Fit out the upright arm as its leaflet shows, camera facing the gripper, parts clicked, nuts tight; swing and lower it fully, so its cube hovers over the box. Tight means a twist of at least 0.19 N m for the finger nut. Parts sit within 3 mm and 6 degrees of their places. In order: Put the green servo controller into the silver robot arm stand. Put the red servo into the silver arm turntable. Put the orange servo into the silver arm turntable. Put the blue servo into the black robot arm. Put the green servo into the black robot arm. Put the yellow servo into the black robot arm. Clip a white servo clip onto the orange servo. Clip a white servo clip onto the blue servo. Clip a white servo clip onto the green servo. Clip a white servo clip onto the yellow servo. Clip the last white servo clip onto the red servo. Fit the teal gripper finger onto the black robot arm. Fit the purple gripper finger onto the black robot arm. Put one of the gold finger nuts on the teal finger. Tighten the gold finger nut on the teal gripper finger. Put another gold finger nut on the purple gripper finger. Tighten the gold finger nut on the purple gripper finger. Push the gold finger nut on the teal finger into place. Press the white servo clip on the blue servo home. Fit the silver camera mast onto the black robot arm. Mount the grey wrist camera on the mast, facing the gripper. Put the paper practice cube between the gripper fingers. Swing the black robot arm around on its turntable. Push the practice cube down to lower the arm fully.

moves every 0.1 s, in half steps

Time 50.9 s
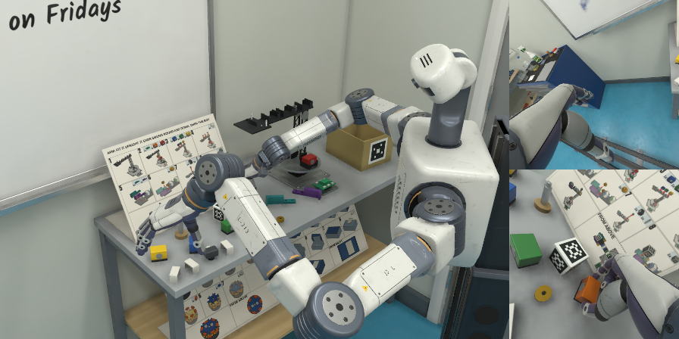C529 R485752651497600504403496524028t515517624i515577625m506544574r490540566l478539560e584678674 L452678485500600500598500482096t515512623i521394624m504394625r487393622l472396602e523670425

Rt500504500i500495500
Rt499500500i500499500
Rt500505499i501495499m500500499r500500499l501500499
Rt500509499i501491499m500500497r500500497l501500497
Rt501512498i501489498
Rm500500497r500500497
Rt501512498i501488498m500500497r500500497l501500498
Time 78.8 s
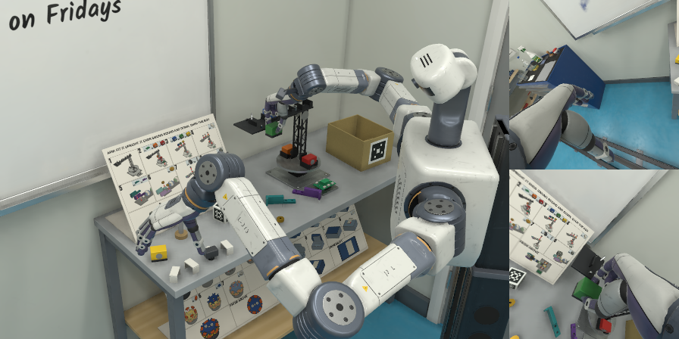C529 R513685658491599509434487574017t515525624i515567625m507545563r490543555l478541551e600662678 L452678485500600500598500482096t515512623i521394624m504394625r487393622l472396602e523670425

R548436586498502497500
R547438589
R545442593498502497500
R538454597496502498500
R521482601495502496500
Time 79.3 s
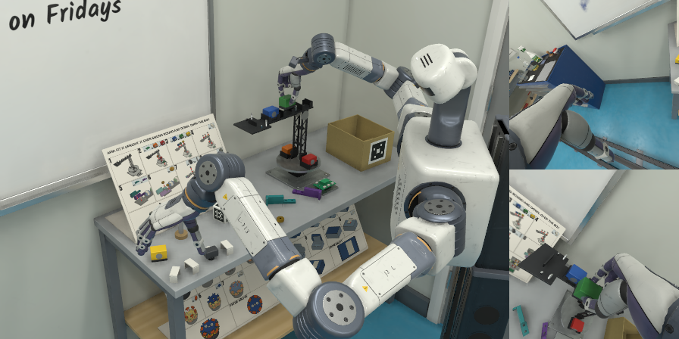C529 R524671681493600507434491575017t515525624i515567625m507545563r490543555l478541551e615662678 L452678485500600500598500482096t515512623i521394624m504394625r487393622l472396602e523670425

R506510599495502496500
R494534578497502495500
R491540552498504497500
R492528524
hold
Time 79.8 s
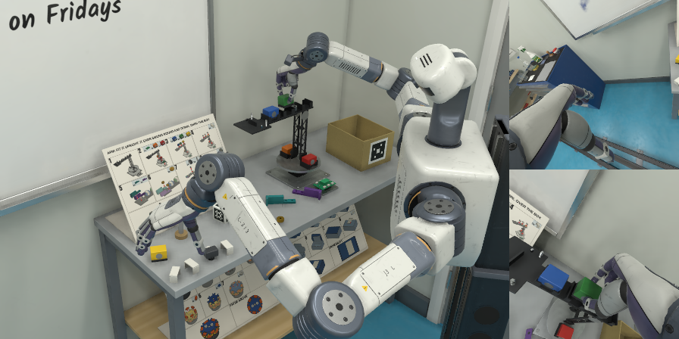C529 R523678695497600504436495576017t515525624i515567625m507545563r490543555l478541551e618663677 L452678485500600500598500482096t515512623i521394624m504394625r487393622l472396602e523670425

R500500500
hold
hold
R499502498
R498506497501498497500
R498510497
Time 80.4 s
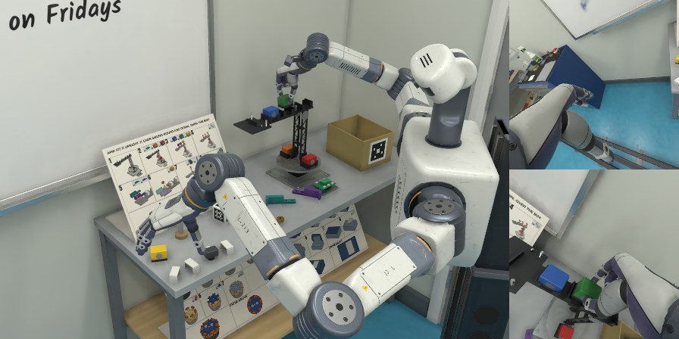C529 R523678695497600504435495576017t515525624i515567625m507545563r490543555l478541551e618663677 L452678485500600500598500482096t515512623i521394624m504394625r487393622l472396602e523670425

R499512498
R500510500
R499506503
R497504502
hold
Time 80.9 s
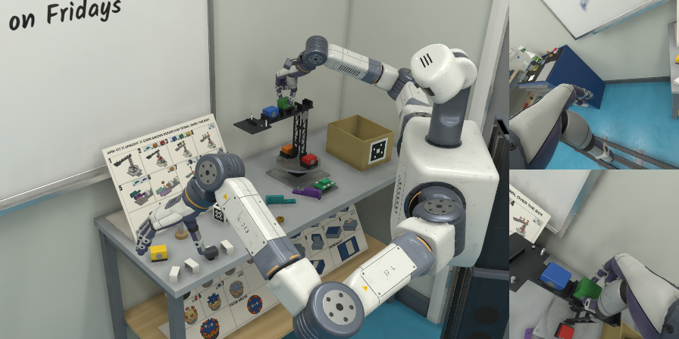C529 R523680695498600504435495576017t515525624i515567625m507545563r490543555l478541551e618663677 L452678485500600500598500482096t515512623i521394624m504394625r487393622l472396602e523670425

R500504500502500503500
R503508498506500506500
R507512496510500508500
R504514495511500509500
R504512495508500509500
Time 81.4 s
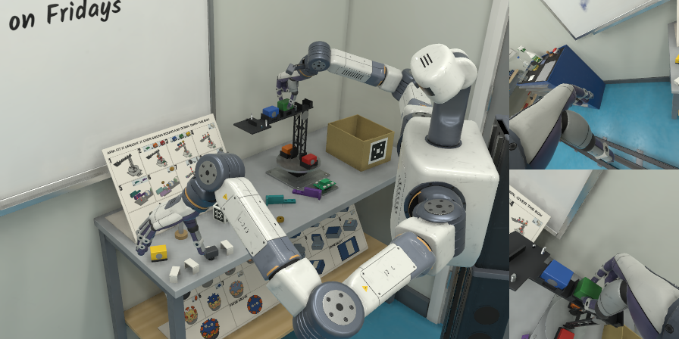C529 R523683695493599510435488575017t515525624i515567625m507545563r490543555l478541551e622663677 L452678485500600500598500482096t515512623i521394624m504394625r487393622l472396602e523670425

R504510495506500506500
R502510496505500504500
R502510499
R500508500
hold
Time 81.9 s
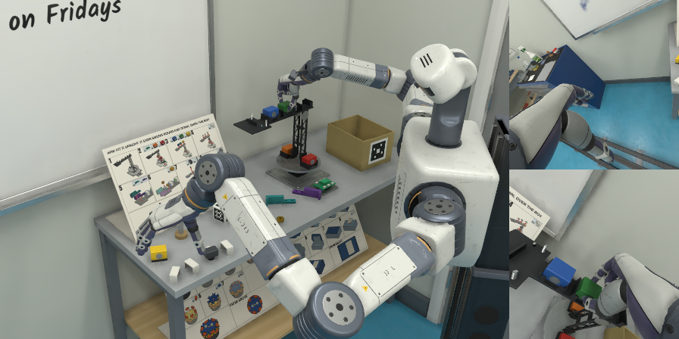C529 R523684694490598514436483575016t515526624i515568625m507545563r490543555l478541551e625663676 L452678485500600500598500482096t515512623i521394624m504394625r487393622l472396602e523670425

hold
R500500500
hold
hold
hold
R500500500
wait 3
Rt501509498i501490498
R500502500t500504499i500496499
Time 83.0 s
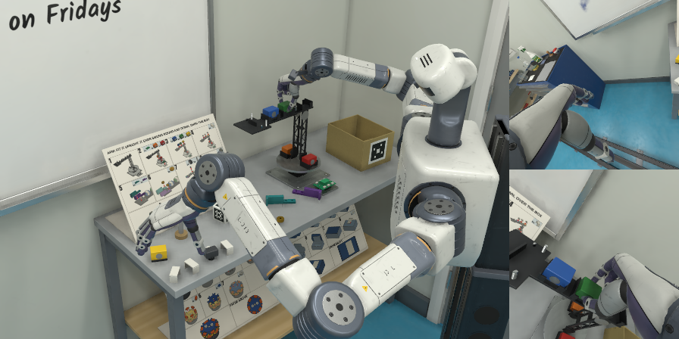C529 R523684694490599513436483575016t515526624i515568625m507545563r490543555l478541551e625663676 L452678485500600500598500482096t515512623i521394624m504394625r487393622l472396602e523670425

R500506500t500499500i500501500
Rt500497500i500503500
Rt500495500i500505500
Rt500485500i500514500m500499505r500499502l501498502
Rt500487500m500499506r500498506l501498505
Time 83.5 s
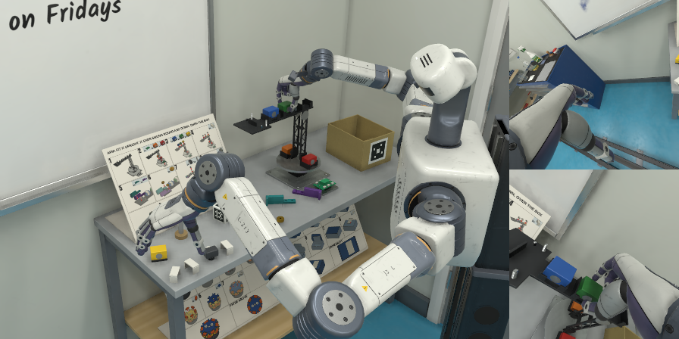C529 R523685694490599513436483575030t515516624i514578626m507545565r490543557l478540552e625663676 L452678485500600500598500482096t515512623i521394624m504394625r487393622l472396602e523670425

Rt500491500i500508500m500500506r500498504l500499504
Rm500500506r500498507l500499503
Rm500499505l500500502
Rr500499505
Rm499499502r500500502l501500502
R499498498r500500502
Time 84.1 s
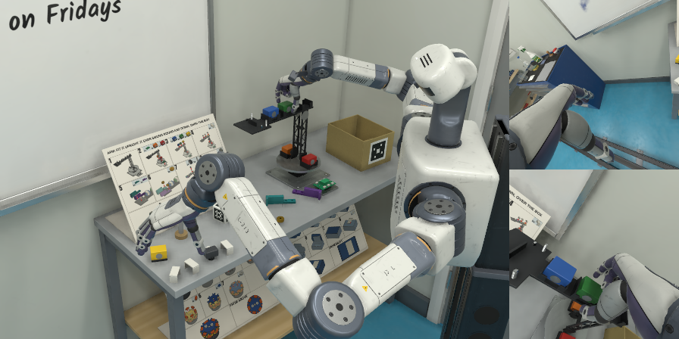C529 R523685694490599514436483575038t515510624i515583626m507543573r490540565l478539557e625663676 L452678485500600500598500482096t515512623i521394624m504394625r487393622l472396602e523670425

R494482492500498500500m500500501r500500501l500500502
R488466482502496499500l500500502
R471464459503490498500
R454472434504484495500
R442484416506480494500
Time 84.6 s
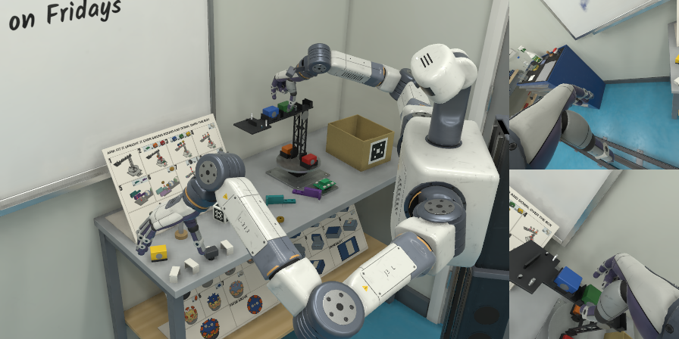C529 R518679687490598514431483570038t515511624i515583626m506543574r490540566l479539559e618663677 L452678485500600500598500482096t515512623i521394624m504394625r487393622l472396602e523670425

R435494409507478496500
R432508408507478496500
R431520411506480494500
R431532414506482494500
R430538417504482495500e418502489
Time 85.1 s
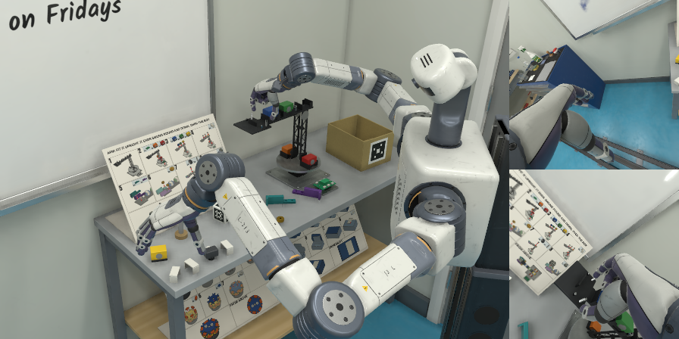C529 R501681665492598518419483556038t515511624i515583626m506543574r490540566l479539559e597663678 L452678485500600500598500482096t515512623i521394624m504394625r487393622l472396602e523670425

R432544420505484497500e421504485
R434546422505484497500e420506481
R432552423504484495500e418512478
R430552424502484496500
R433556424502486496500
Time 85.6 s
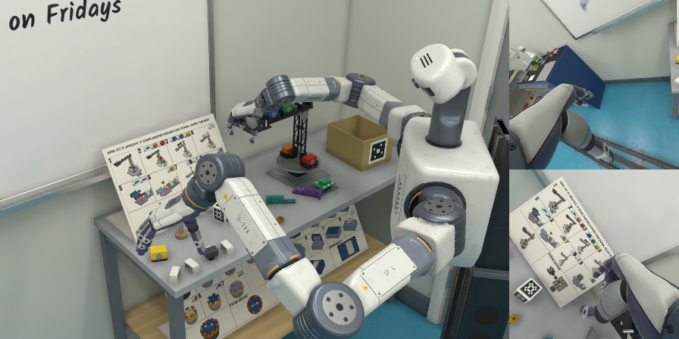C529 R484693645493598521411485544038t515511624i515583626m506543574r490540566l479539559e576665673 L452678485500600500598500482096t515512623i521394624m504394625r487393622l472396602e523670425

R433556424505486497500
R434556426505484497500
R434556426505484497500
R435558428505484497500e430518453
R434556426505484497500e432518449
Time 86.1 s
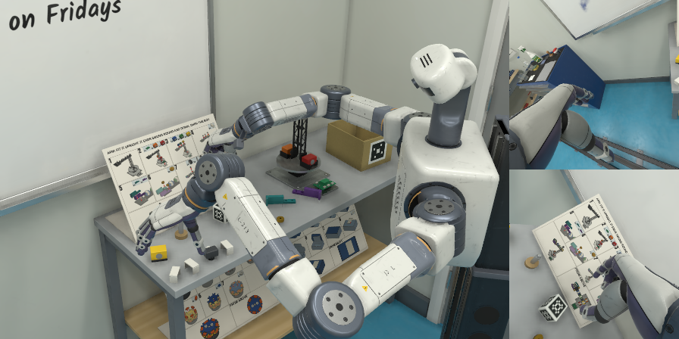C529 R468707627494597524406487531038t515511624i515583626m506543574r490540566l479539559e557671662 L452678485500600500598500482096t515512623i521394624m504394625r487393622l472396602e523670425

R434558426504484495500e435518445
R433558424504482495500
R432558427505480497500
R432556427505480497500
R434558426504478495500
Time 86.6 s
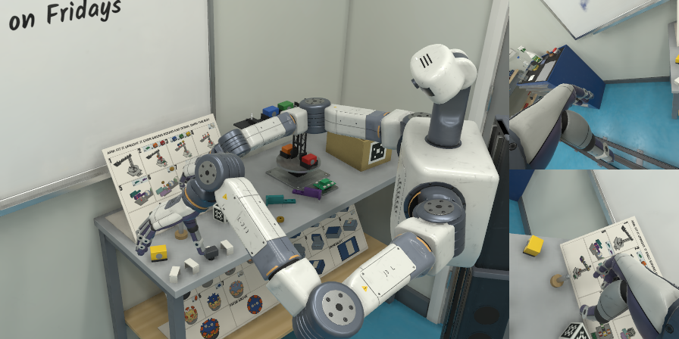C529 R451722609495596527402490516038t515511624i515583626m506543574r490540566l479539559e541676647 L452678485500600500598500482096t515512623i521394624m504394625r487393622l472396602e523670425

R434558426506476494500
R434558426508474494500e453516418
R435558428508472494500e454514413
R435556428506470494500
R436558429506470494500
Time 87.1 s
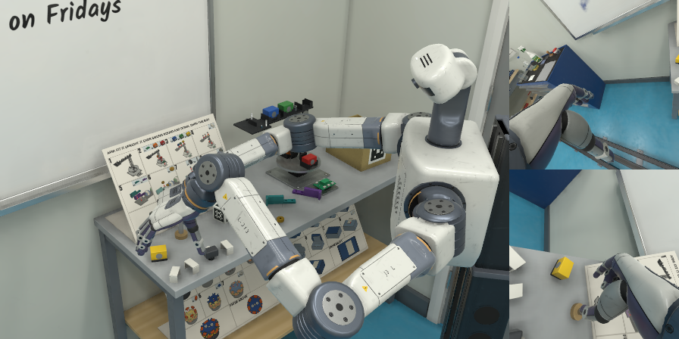C529 R435736591495595531400497493038t515511624i515583626m506543574r490540566l479539559e529681625 L452678485500600500598500482096t515512623i521394624m504394625r487393622l472396602e523670425

R448552443506474494500
R465546461505482497500
R481528482
hold
R498500501
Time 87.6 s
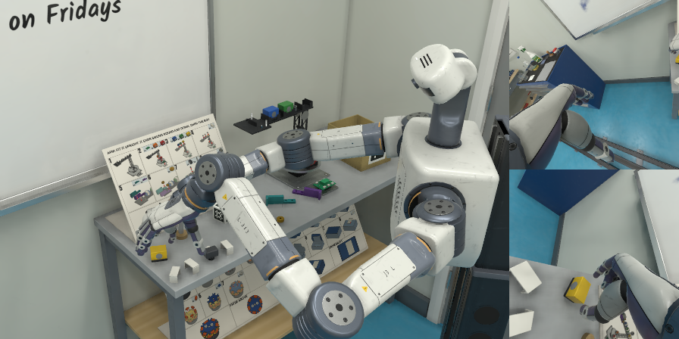C529 R426745582493594534402500480038t515511624i515583626m506543574r490540566l479539559e525685610 L452678485500600500598500482096t515512623i521394624m504394625r487393622l472396602e523670425

hold
hold
R499516498500498500500t500502500i500498500
R497532499t501507500i501494500m500500498r500500498l500500499
R500536500t500502500i500498500m499500500r500500499l501500500
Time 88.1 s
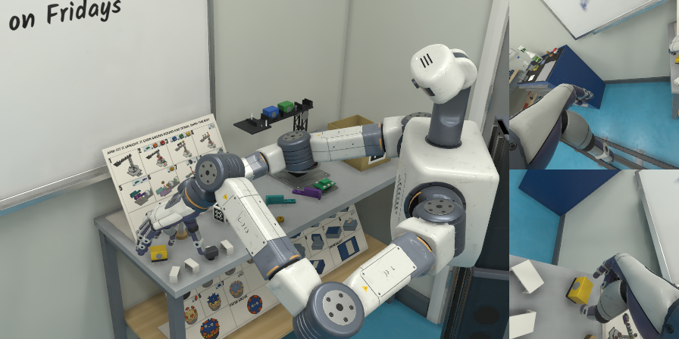C529 R426748582493594533402500479035t515512624i515581626m506543574r490540566l479539559e525686609 L452678485500600500598500482096t515512623i521394624m504394625r487393622l472396602e523670425

R498526501t501507500i501494500m500500499r500500499l500500499
R500514500t500498500i500502500m500500501r500500501l500500501
hold
hold
hold
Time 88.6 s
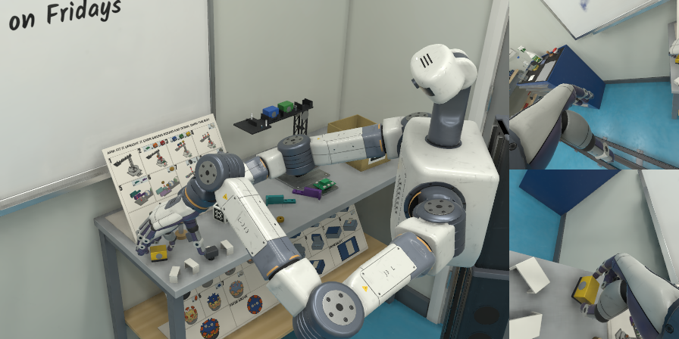C529 R426752582493594533402500479034t515513624i515581626m506543574r490540566l478539560e526688608 L452678485500600500598500482096t515512623i521394624m504394625r487393622l472396602e523670425

hold
Rt500505500i500495500
hold
Rt500505500i500495500
Rt500504500i500494500
Rt500499500i500499500
Rt500504500i501495499m500500499r500500499l501500499
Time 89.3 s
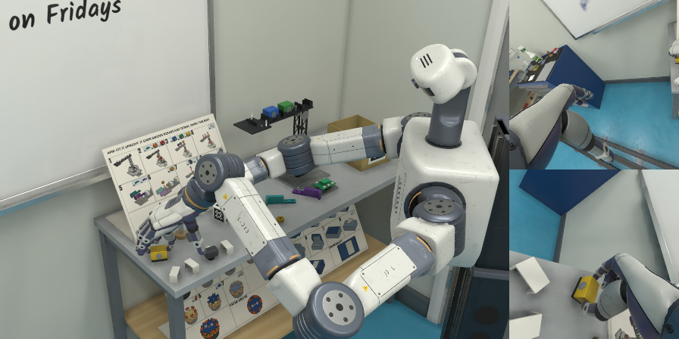C529 R426752582493594533402500479028t515517624i515576626m506543574r490540566l478539560e526688608 L452678485500600500598500482096t515512623i521394624m504394625r487393622l472396602e523670425

Rt500509499i501491498m500500497r500500497l501500497
Rt500512498i501488498
Ri501490498m500500497r500500497
Rt501513498i501489498m500500497r500500497l501500497
Rt501512498i501488498m500500497
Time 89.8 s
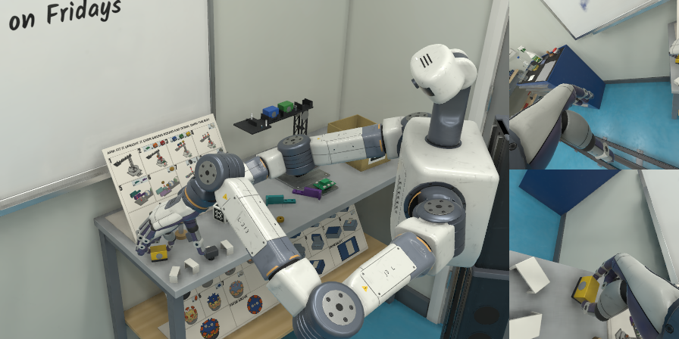C529 R426752582493594533402500479026t515518624i515574625m506544570r490540562l479539556e526688608 L452678485500600500598500482096t515512623i521394624m504394625r487393622l472396602e523670425

Rm500500497r500500497
R501492502m500500497r500500497l500500498
R506476506
R516456521500498500500m500500497r500501497l500501498
R534440540497494499500e518470592
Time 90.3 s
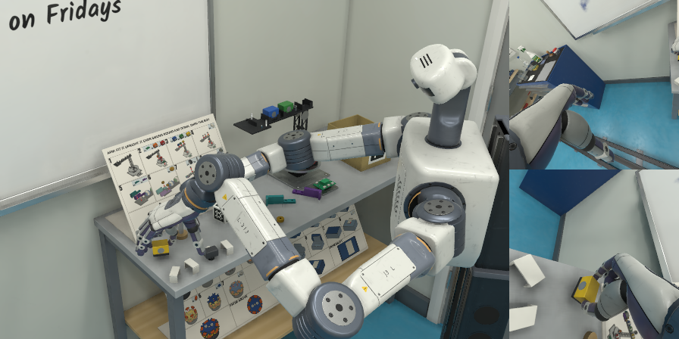C529 R428746584492594533402500478026t515518624i515574625m506544565r491540558l479540553e526686612 L452678485500600500598500482096t515512623i521394624m504394625r487393622l472396602e523670425

R549430559497492499500e528462614
R558426569497492499500m500501498r499501499l500501499e541460619
R563424573496492498500e548462612
R564424575496490498500
R563426573498490497500m500501499r500502499l500501499
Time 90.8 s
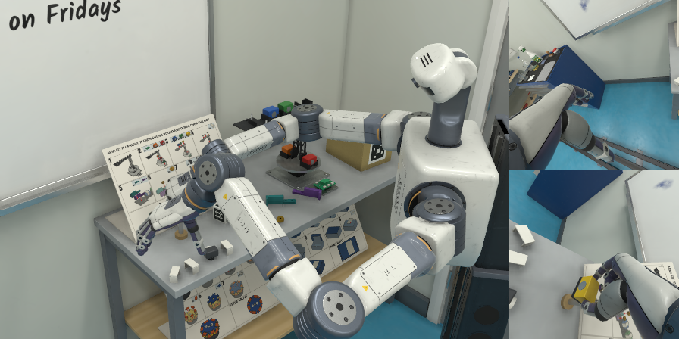C529 R443728601490595530405499470026t515518624i515574625m506545563r490541557l479541552e536677640 L452678485500600500598500482096t515512623i521394624m504394625r487393622l472396602e523669425

R564428575499492498500
R564424575499492498500
R564426575498492497500
R563426573498492497500e570460566
R564428575498492497500
